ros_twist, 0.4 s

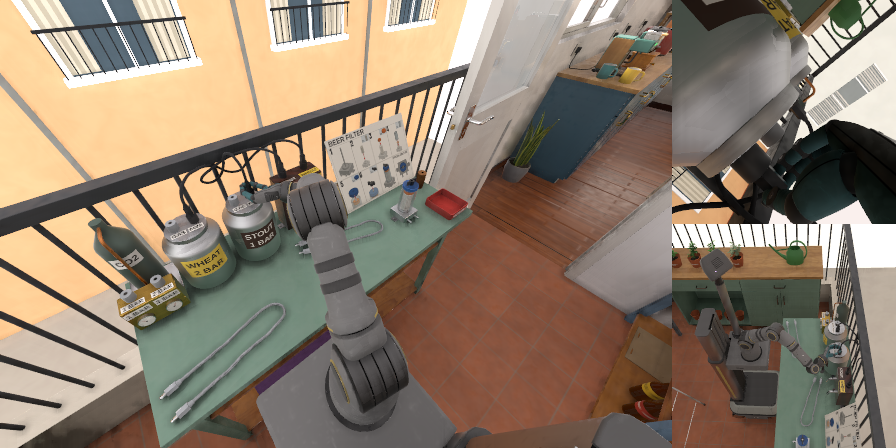R 640 -48 1019, 98 17 2, -18 98 1, 10, tips 12 29 103, 17 52 105, 3 51 105. Base. Camera -1 110 1491, 54 -42 -73, -61 -79 0

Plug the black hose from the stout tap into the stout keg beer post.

twist: {linear: {x: -0.002, y: 0.007, z: 0.039}, angular: {x: 0.00, y: 0.00, z: 0.00}}
gripper: {position: 0.000}
thumb: {thumb_x: 0.000, thumb_y: 0.000, thumb_z: 0.000}
index: {index_x: 0.000, index_y: 0.000, index_z: 0.000}
middle: {middle_x: 0.000, middle_y: 0.000, middle_z: 0.000}
cmd_vel: {linear: {x: 0.000, y: 0.000}, angular: {z: 0.000}}
